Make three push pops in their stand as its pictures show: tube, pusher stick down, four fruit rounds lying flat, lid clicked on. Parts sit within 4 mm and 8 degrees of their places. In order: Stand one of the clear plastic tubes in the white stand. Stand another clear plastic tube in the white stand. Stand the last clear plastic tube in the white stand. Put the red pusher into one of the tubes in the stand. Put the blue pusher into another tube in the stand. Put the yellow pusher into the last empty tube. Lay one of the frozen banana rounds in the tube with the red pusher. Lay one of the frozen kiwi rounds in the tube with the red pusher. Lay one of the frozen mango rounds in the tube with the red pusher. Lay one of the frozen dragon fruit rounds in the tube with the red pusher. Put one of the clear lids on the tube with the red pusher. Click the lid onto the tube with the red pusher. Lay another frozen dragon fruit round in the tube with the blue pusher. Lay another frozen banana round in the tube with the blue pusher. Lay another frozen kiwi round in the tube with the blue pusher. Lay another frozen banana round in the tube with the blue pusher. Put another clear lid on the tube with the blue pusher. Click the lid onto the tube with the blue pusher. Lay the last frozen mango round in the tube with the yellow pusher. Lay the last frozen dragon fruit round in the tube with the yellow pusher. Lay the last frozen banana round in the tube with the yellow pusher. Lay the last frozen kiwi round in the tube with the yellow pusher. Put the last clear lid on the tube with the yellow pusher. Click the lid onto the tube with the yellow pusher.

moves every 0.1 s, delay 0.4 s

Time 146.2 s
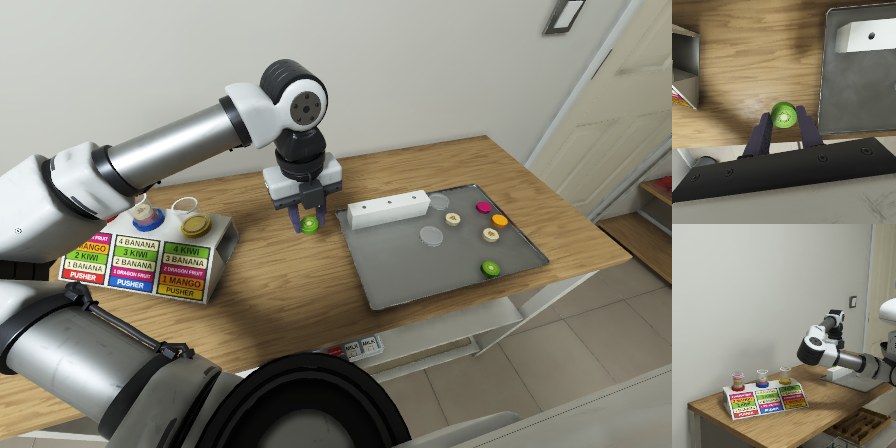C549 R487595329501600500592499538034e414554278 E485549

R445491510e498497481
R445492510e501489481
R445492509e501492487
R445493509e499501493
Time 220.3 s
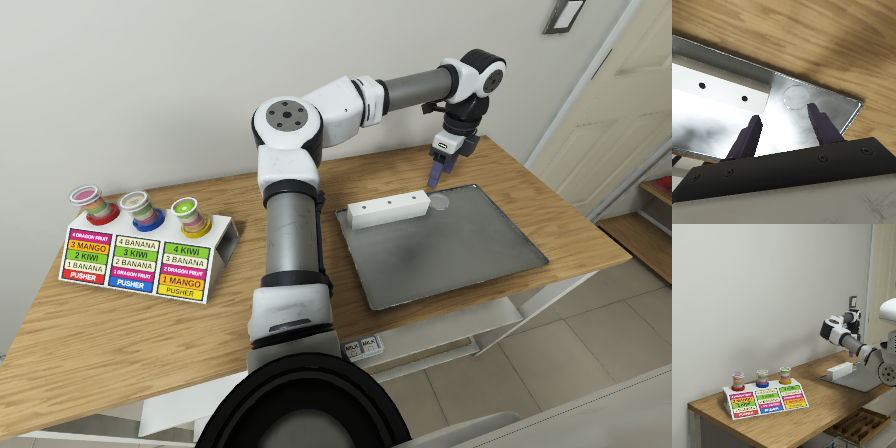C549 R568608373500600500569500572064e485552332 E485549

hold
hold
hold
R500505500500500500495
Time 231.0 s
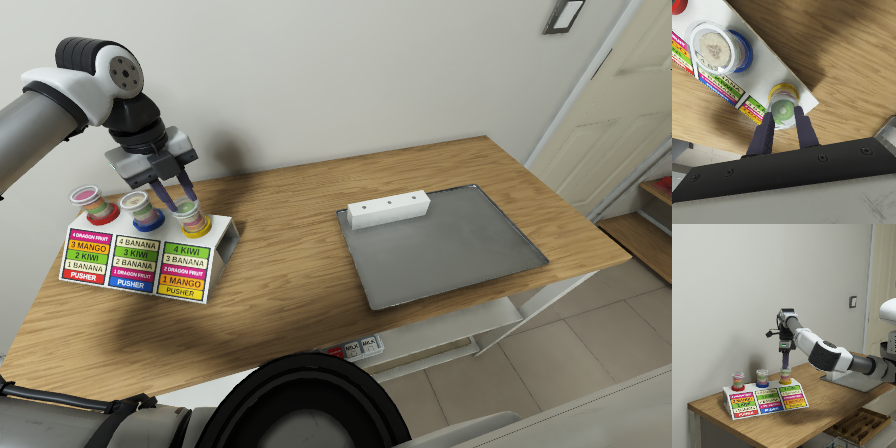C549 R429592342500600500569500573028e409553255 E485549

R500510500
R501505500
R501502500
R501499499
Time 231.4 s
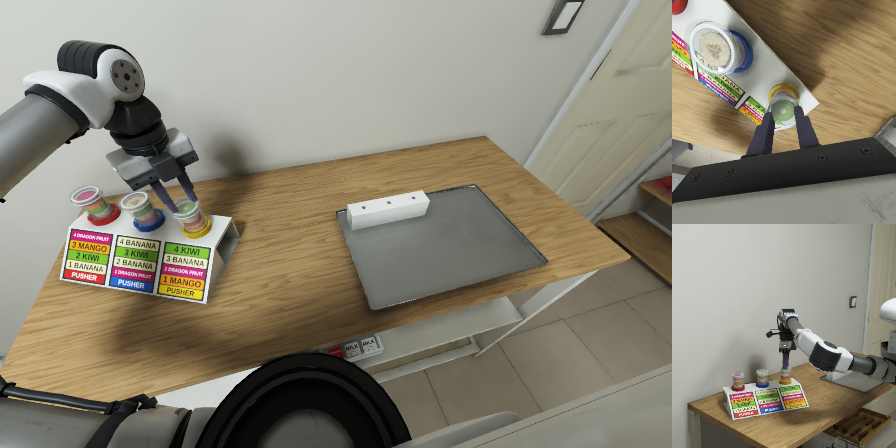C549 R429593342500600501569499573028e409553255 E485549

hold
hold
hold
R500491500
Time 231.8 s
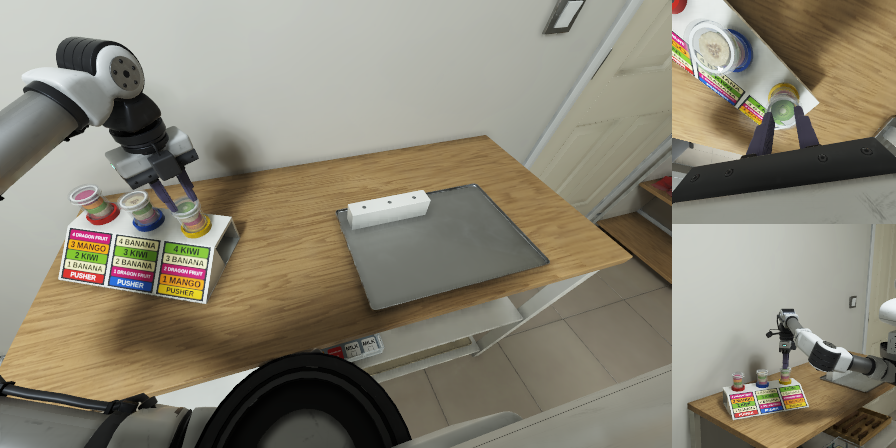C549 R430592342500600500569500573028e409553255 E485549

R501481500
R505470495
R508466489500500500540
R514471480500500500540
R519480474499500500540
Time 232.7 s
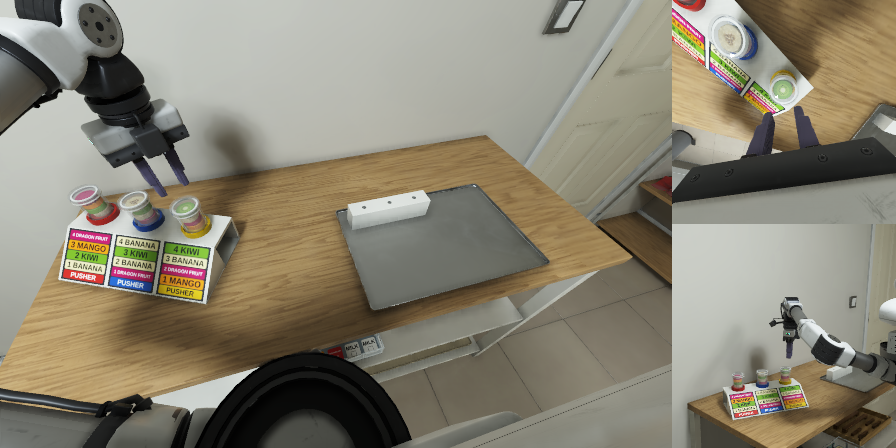C549 R432579338500600500569500573028e411546252 E485549

hold
hold
hold
hold
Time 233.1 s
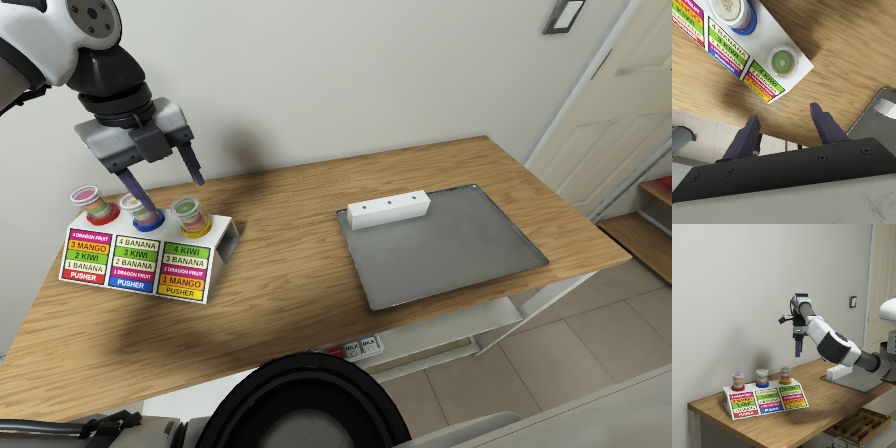C549 R438575329500600500569500573070e412544247 E485549

hold
hold
hold
hold
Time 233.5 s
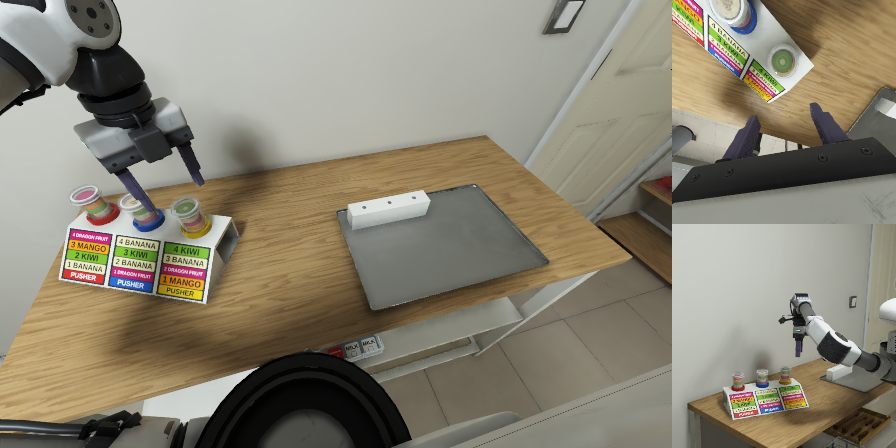C549 R438575329500600500569500573070e412544247 E485549

hold
hold
hold
hold
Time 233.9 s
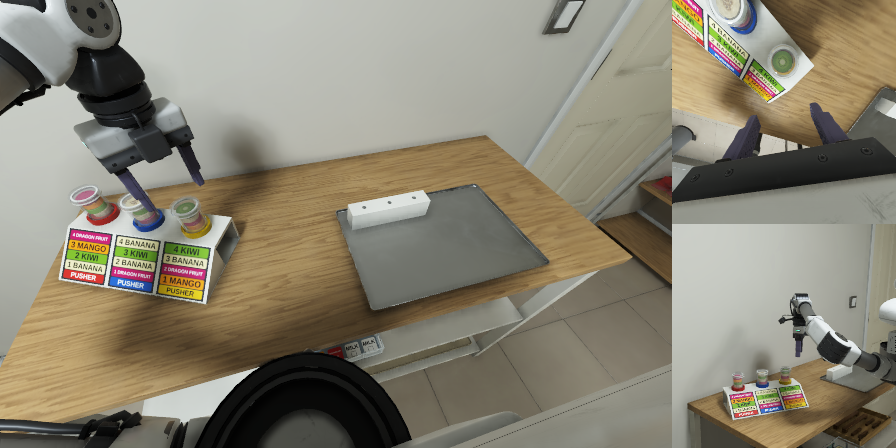C549 R438575329500600500569500573070e412544247 E485549

hold
hold
hold
hold
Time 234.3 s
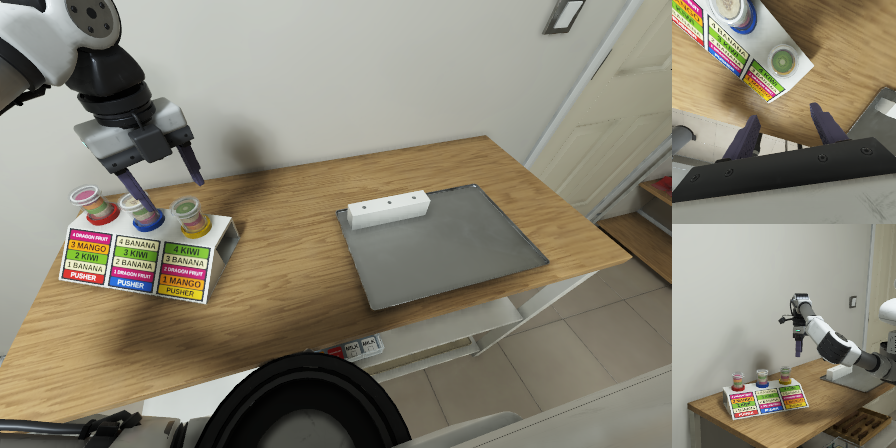C549 R438575329500600500569500573070e412544247 E485549

done
